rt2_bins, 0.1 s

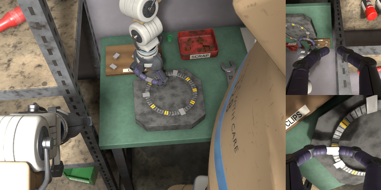R 313 -329 48, 0 -1 -100, -94 34 0, 18, tips 0 -19 130, 0 16 130. L 420 -33 290, 15 -54 -83, 97 26 0, 14, tips 0 15 146, 0 -15 147. Base. Camera 168 264 896, 15 -53 -83, -98 -19 -6

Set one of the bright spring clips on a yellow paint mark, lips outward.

0 128 128 127 126 123 128 248 128 128 128 128 128 128 128 128 128 128 128 128 226 128 128 128 128 128 128 128 128 128
